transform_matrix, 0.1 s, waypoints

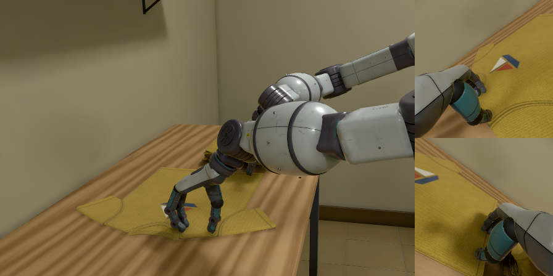R 723 1 825, 1 0 -100, 100 1 1, 50, tips 21 23 153, 30 93 155, 6 93 154. L 720 419 824, 2 0 -100, -100 0 -2, 49, tips 21 -23 153, 30 -93 155, 6 -93 154. Base. Camera 355 1431 1325, 30 -92 -26, -95 -30 -4
right matrix: -0.006 1.000 0.015 0.723 1.000 0.006 -0.003 0.001 -0.003 0.015 -1.000 0.825; gripper: 0.050; thumb: 0.021 0.023 0.153; index: 0.030 0.093 0.155; middle: 0.006 0.093 0.154
left matrix: 0.005 -1.000 0.016 0.720 -1.000 -0.005 0.004 0.419 -0.004 -0.016 -1.000 0.824; gripper: 0.049; thumb: 0.021 -0.023 0.153; index: 0.030 -0.093 0.155; middle: 0.006 -0.093 0.154
base: 0.000 0.000 0.000

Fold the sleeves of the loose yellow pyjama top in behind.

right matrix: -0.006 1.000 0.015 0.723 1.000 0.006 -0.003 0.001 -0.004 0.015 -1.000 0.820; gripper: 0.049; thumb: 0.021 0.022 0.153; index: 0.030 0.092 0.155
left matrix: 0.005 -1.000 0.016 0.720 -1.000 -0.005 0.004 0.419 -0.004 -0.016 -1.000 0.820; gripper: 0.050; thumb: 0.021 -0.022 0.153; index: 0.030 -0.094 0.155; middle: 0.005 -0.093 0.154
